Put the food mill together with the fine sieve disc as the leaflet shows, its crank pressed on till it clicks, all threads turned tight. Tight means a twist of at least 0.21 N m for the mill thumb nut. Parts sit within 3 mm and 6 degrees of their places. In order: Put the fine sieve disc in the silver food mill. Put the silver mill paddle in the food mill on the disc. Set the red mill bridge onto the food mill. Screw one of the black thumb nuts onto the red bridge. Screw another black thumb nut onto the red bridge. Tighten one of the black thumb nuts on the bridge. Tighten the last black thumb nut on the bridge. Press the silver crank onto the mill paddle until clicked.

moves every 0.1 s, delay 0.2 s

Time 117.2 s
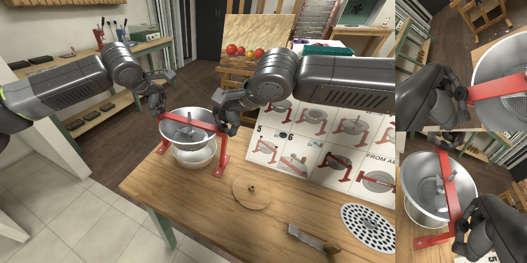C540 R517576340500600500454500589009t517530606i518565606m506544569r490540562l479540556e596524279 L464576365500600500485500401010t516470606i519436606m507456570r490460561l479460556e395543295

R501499499501552499500m500500497l500501498e453481509 L503499500500552500500
R501499500501553499500 L503499500500552500500m500500497l500499498
R501499500500552499500m500501498r500501498l500501498e447491510 L503499499500551500500r499499498
R501498500500549500500 L503498498500548500500
R501498500500545499500 L502498498500544500500m500499499r499499499
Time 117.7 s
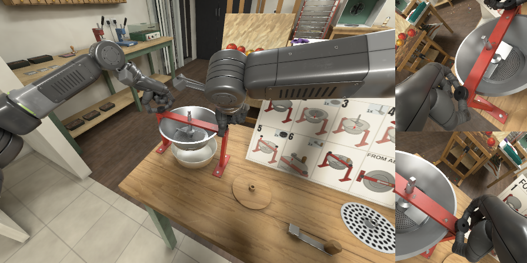C540 R517576339500600500546500589010t516529606i518564606m506544564r490540558l478541552e576513282 L464576366500600500410500456009t517470606i518435607m507456565r491459558l478459552e398549298

R501499500500532499500t504520490r500502499l500501500 L502498498500532500500e531495514
R501499500500521499500 L501499497501520500500
R502498500500510500500 L500498497501509501500
hold
hold
